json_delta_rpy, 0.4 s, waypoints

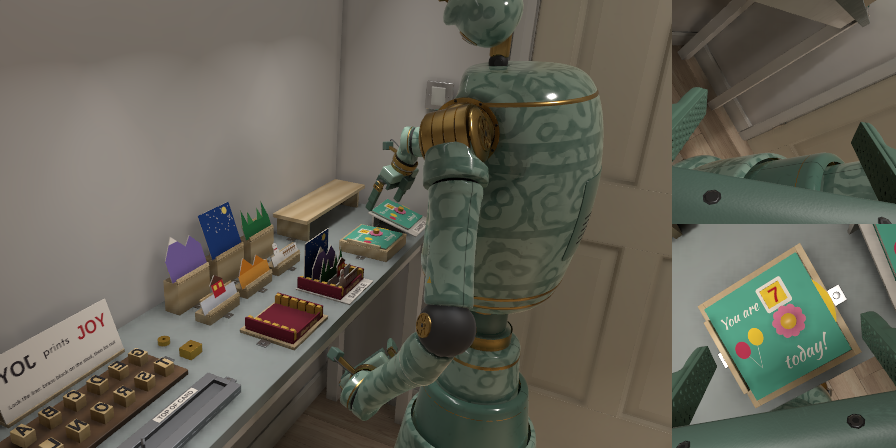R 373 -270 942, 40 -12 -91, -30 -96 -1, 110. L 212 145 720, 33 -91 -25, -65 -41 64, 110. Base. Camera -226 1226 1508, 42 -83 -37, -89 -46 4

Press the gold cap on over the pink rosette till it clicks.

{"done": true}
